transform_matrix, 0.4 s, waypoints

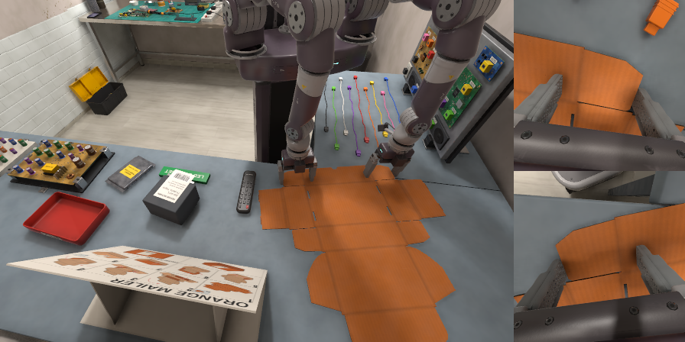R 346 -87 16, 2 6 -100, 16 99 7, 94. L 393 211 16, -2 -6 -100, 15 99 -6, 94. Base. Camera 837 -334 659, -65 14 -75, 23 97 -2
right matrix: -0.987 0.158 0.016 0.346 0.159 0.985 0.065 -0.087 -0.005 0.066 -0.998 0.016; gripper: 0.094
left matrix: -0.988 0.154 -0.018 0.393 0.155 0.986 -0.058 0.211 0.009 -0.061 -0.998 0.016; gripper: 0.094
base: 0.000 0.000 0.000

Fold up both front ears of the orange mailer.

right matrix: -0.987 0.159 0.026 0.346 0.161 0.979 0.122 -0.084 -0.006 0.125 -0.992 0.018
left matrix: -0.988 0.154 -0.031 0.392 0.156 0.981 -0.118 0.206 0.012 -0.122 -0.992 0.017
